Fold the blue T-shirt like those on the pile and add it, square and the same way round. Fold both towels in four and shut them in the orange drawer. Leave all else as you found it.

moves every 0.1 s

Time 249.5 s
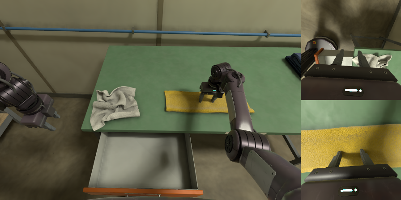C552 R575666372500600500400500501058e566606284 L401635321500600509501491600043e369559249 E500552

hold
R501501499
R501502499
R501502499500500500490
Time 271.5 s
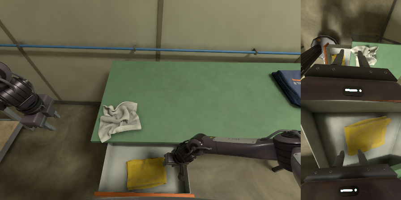C552 R522713301473596501404473500041e594596279 L401635321500600509501491600043e369559250 E500552

R503471502498510493500e505490504
R503471503498512494500e503492504
R503471505499514494500e502492505
R503472505499514493500
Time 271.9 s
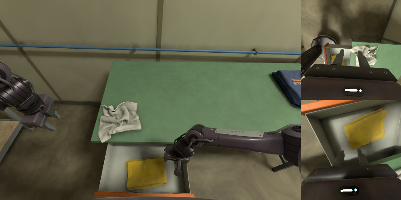C552 R523700302483599503403483519041e596592280 L401635321500600509501491600043e369559250 E500552

R502473505498514493500
R501477505498513494500
R501481504499511495500
R501486503500508496500
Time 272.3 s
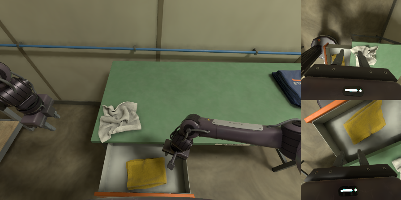C552 R524690305493600503408493537041e595591282 L401635321500600509501491600043e369559250 E500552

R501491502500505498500
R501496501499503499500
R501499499
hold
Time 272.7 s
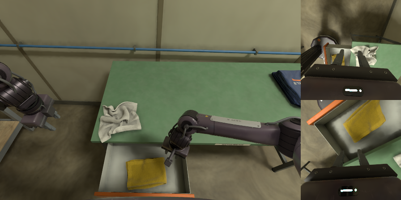C552 R524688306496600502410495542041e594591284 L401635321500600509501491600043e369559250 E500552

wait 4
R501500498
hold
R501500499
hold
hold
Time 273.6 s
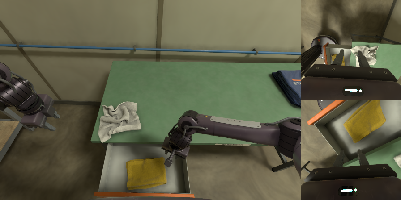C552 R524688305496600502409495542041e594591284 L401635321500600509501491600043e369559250 E500552

B502505498
B504515495
B507525492
B510534489
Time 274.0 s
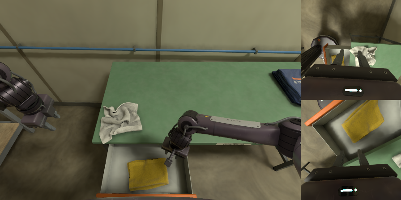C552 R523688306495600502409495542041e591591284 L400635321500600509501491600043e366559250 E500552

B513542486
B515548484
B516552483
B517554483
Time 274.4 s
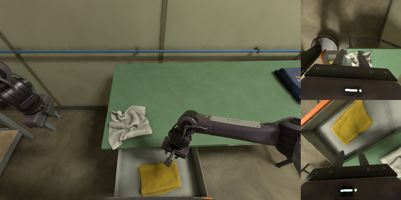C552 R524688306496600502409495542041e593591284 L401635321500600509501491600043e369559250 E500552

B517553482
B516550483
B514547484
B512541486
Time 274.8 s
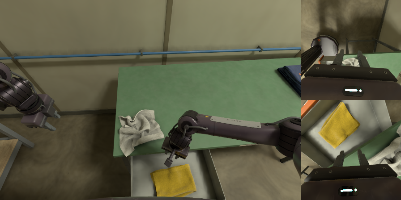C552 R524688305496600502409495542041e594591283 L401636321500600509501491600043e370559249 E500552

B510533489
B508525492
B505515495
B501506498
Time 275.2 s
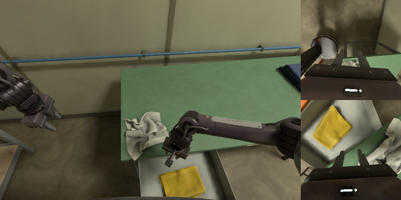C552 R525688305496600502409495542041e596591283 L402635320500600509501491600043e370559249 E500552

hold
hold
hold
hold
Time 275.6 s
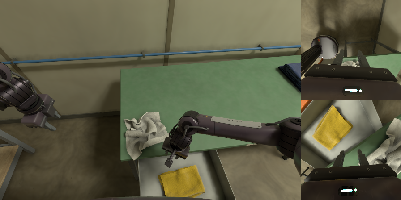C552 R524688305495600502409495542041e593591284 L401635321500600509501491600043e368559250 E500552

hold
hold
hold
hold
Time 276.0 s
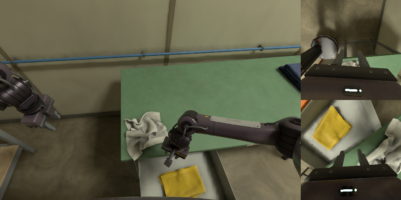C552 R524688305496600502409495542041e594591283 L401635321500600509501491600043e369559249 E500552

hold
R497497499500498500500 L505501504500502500500
R491493500500495500500 L508503510499505500500e505503518
R486489501500492499500 L512506517499508501500e508502526
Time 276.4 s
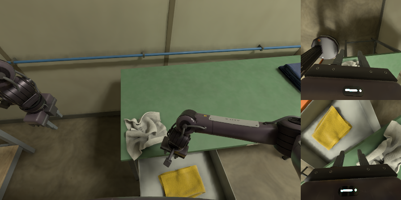C552 R522687306496600502408495539041e592591285 L403636323501600508504492600043e370559253 E500552

R483487501500490499500 L517507522499510501497e511503531
R479484501500487499500 L524510526498513501500e516504538
R475481500500484499500 L528511530498515501500e521501543
R474480500500483499500 L530511530498516501500e525494545
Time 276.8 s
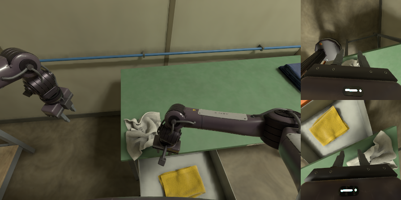C552 R512680306497600501402497520041e584589291 L412641335501600505523495597042e376560268 E500552

R475482500500483498497 L531511527498516501496e528490543
R475482500499483498500e470485519 L531511523498516501500e530489539
R475483500499484499500e470476521 L532512519498517500500e530489535
R477485500500484499500e471475519 L532511515499517500500e531490531
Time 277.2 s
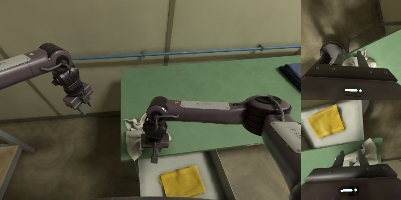C552 R501672306499600500400499494038e571583298 L426647346500600501547499588038e389556285 E500552

R479485500500485499500e473476515 L533510512500517501500e531491527
R479486499500487500500e475480511 L533511510500517501500e531497524
R480487500500487500500e476483508 L534511509500517500500
R481488500500487500500e477484506 L536511508500517500500
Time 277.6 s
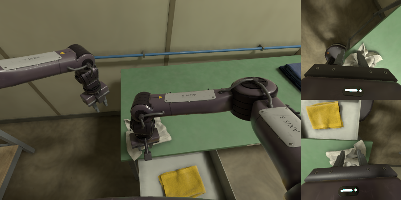C552 R491666307500600500404500473038e560573304 L440652351500600500569500573038e401553295 E500552

R481489500500488500500e478483505 L536511507500517500500
R482490500500488500500e480485504 L537511505500517500500
R483490500500487501500 L537510503501516500500
R485491499500489501500 L533508502501514500500
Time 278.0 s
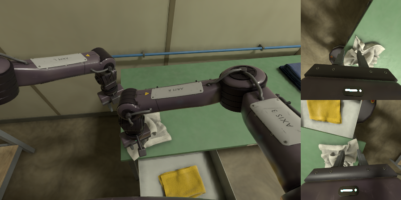C552 R483662307500600500411500454038e551567305 L456657354500600500585500552038e414556301 E500552

R489493499500491500500 L527506500500512500500
R492495499500493500500 L521505498500509500500
R494497499501495500500 L515503498500506500500
L508501498500503500500
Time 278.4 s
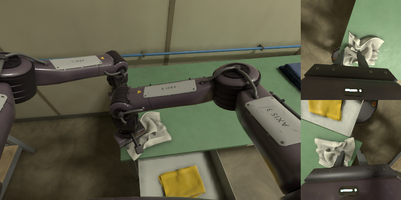C552 R478660307500600500417500445038e547565305 L465659354499600500592501539038e422557304 E500552

R500499499
hold
hold
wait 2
R502499499 L500499498
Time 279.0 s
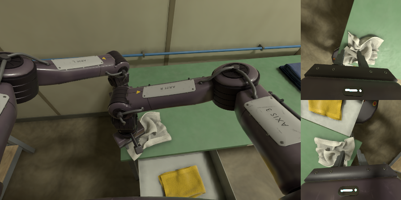C552 R478659308500600500417500445038e547565305 L466659354500600500592501539038e422557304 E500552

hold
hold
hold
R501501499 L500501499
R501506499e500507500 L501506499e504507500
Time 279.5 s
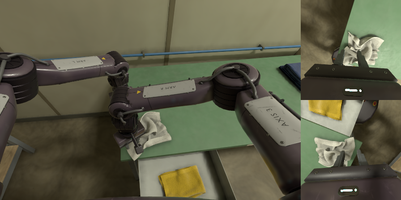C552 R478660308500600500417500445038e547565305 L465660354500600500592501539038e422557304 E500552

R501514499e500515500 L501514498e503515500
R501520499e500521500 L501520498e502522501
R500524499e499524500 L501524499e503525501
R500528499e499527499 L501528499e504527501
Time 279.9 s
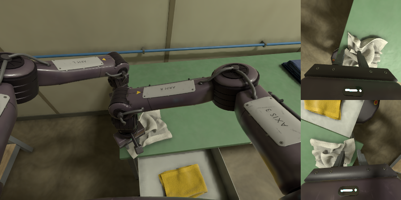C552 R478661308500600500417500445038e547564305 L466661354500600500592500539038e422556304 E500552

R501526499e500525499 L500525499e504526501
R501521499e500522500 L500520498e502523500
R501520499e500521500 L501520498e502523501
R501521499e500522500 L501521498e503523501
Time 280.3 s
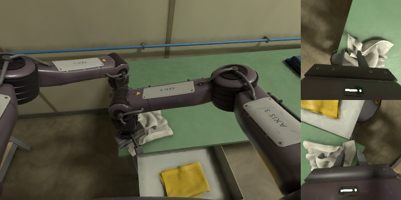C552 R478661308500600500417500445038e546565305 L465661354500600500592500539038e422557304 E500552

R501521499e501522500 L501521499e503523501
R501519499e501521500 L501519499e502522501
R501513499e501517501 L501513499e501518500
R501506499 L501505499
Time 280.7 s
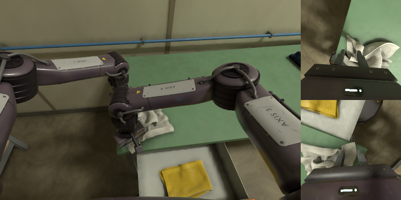C552 R478659308500600500417500445038e547564305 L465659354500600500592500539038e422556304 E500552

hold
hold
R501500498
hold
hold
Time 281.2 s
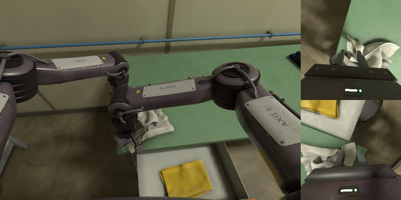C552 R478659308500600500417500445038e547565305 L465659355500600500592501539038e422557304 E500552

R500502500500499500500 L500501497501503499500
R498504501501497499500 L500504496501506498497
R497509501501496498500 L499509495501508497500
R497514502502495497500 L499513496501509496500
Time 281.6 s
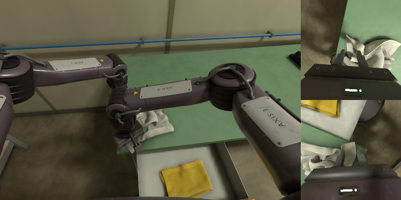C552 R477661309502600501419502442038e544566305 L465662354502600501595497531038e419558304 E500552

R497516502502495497500 L500516497501509496500
R499516502502495498500 L500517498501508497500
R500517501 L501517499501506498500
R500517499 L502516500
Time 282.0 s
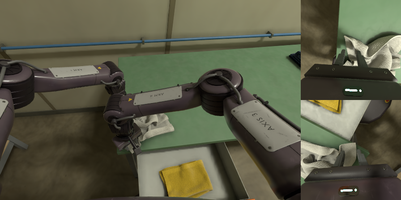C552 R476669310505600504423506436038e539569303 L465669353507600501598493520035e419561303 E500552

R501514499500500500500 L501513499
R501510499 L500509500
R500505499 L500505500
hold
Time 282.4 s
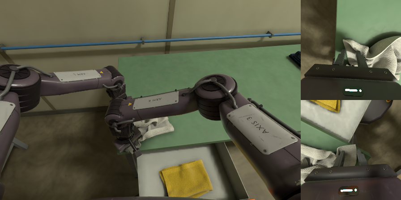C552 R476674310505600504423506436038e538572302 L465674354508600502598492519035e420564303 E500552

hold
hold
L501500499
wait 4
R501500499
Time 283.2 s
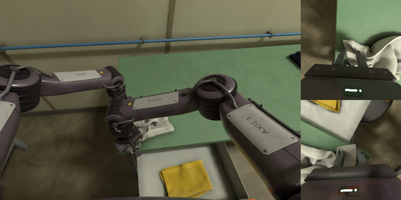C552 R476674310505600504423506436038e538572303 L465674354508600502598492519035e420564303 E500552

R501501499 L501501498
R501501499
R501501499 L501501499
L501501499500500501497
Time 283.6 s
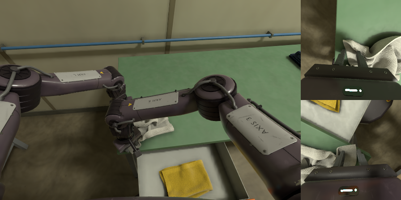C552 R476675310505600504423506436038e538572303 L465674354508600502598492520035e420565303 E500552

R501500499
R501501499
L501502498500500500496
L500502498
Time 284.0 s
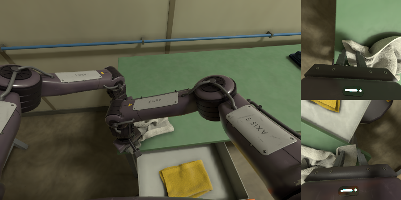C552 R476675310505600504423506436038e538572302 L465674354507600502598492520031e420565303 E500552

R501501499 L500501498499500500503
hold
R501501500500500500490 L500502498500500501490
R501502500500500500490
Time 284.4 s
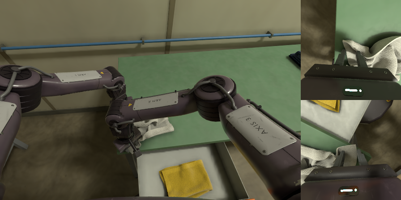C552 R476675310505600504423506436038e538573303 L465675354507600502598492520034e420565303 E500552

R501502499501500500490
hold
R502501500500500499496
R502502500
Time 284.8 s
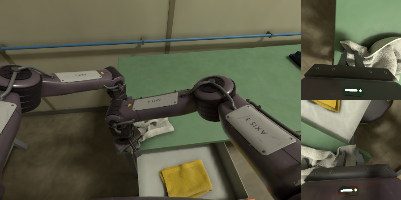C552 R475675310505600504423506436028e537573303 L465674354508600502598492520021e420565303 E500552

R502502499500500500500
hold
hold
hold
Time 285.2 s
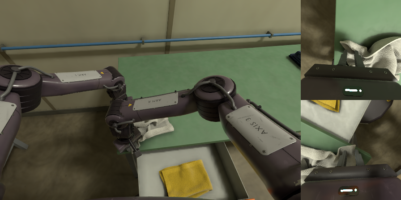C552 R476675310505600504423506436024e537573303 L465674354508600502598492519021e420565303 E500552

R501502500500500500490 L499502498499500501490
R502502500500500500490
R502501499500500500497
hold
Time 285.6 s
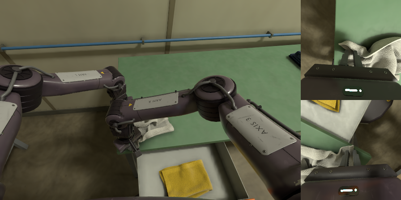C552 R476675310505600504423506436012e538573303 L466674354508600502598492519012e421565303 E500552

R501502499 L499503498
L499503498500500500497
R501502499500500500494 L499502498500500500494
R501502499500500500494 L498502498499500501495
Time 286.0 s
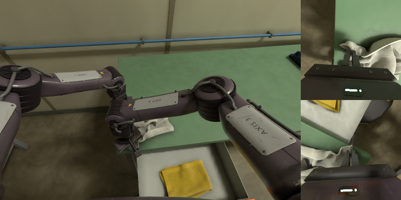C552 R476675310505600504423506436006e537573303 L466674354508600502598491519006e420565303 E500552

hold
L499503498
hold
R501502499500500500490
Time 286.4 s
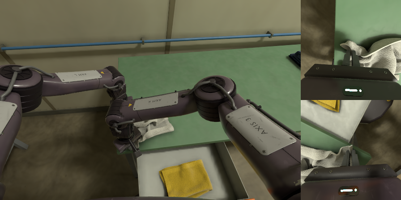C552 R476675310505600504423506436005e537573303 L465674354508600502598492519005e421565304 E500552

L499502498
hold
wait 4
R502498499 L499498498500499501500
R503492499500502500500 L499493499
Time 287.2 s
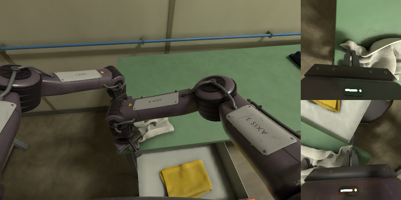C552 R476675310505600504423506437005e538572302 L465674354507600502598493520005e421564303 E500552

R503484499499503500500 L501485500500499501500
R504477498499504500500 L502478500500499501500
R507471498499505500500 L502473500500499502500
R508467498499505500500e509476506 L501469502500498502500
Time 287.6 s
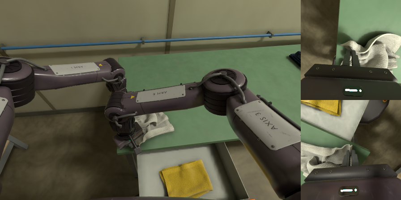C552 R478664309505600502419505442005e542569304 L466664354505600502597495522005e419560303 E500552

R510466500500501499500e505465506 L500467504500495500500
R513467502501497498500e502460505 L499467505501491498500
R515468505501494497500e504458502 L497469506502490497500
R517469508502492497500e503457499 L495470507502489498500
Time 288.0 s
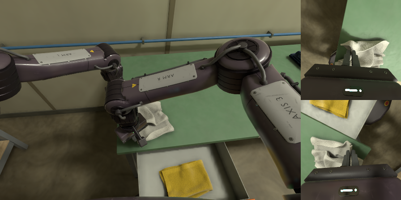C552 R483649311508600504423509437005e544551306 L464650357508600505594491534005e415553302 E500552

R519471510502492497500e508461498 L495470508501489498500
R520472511502493498500e510469497 L495471508501489497500
R521474513502493498500 L495473509502489497500
R522475514502492497500e513475495 L495475507502489498500
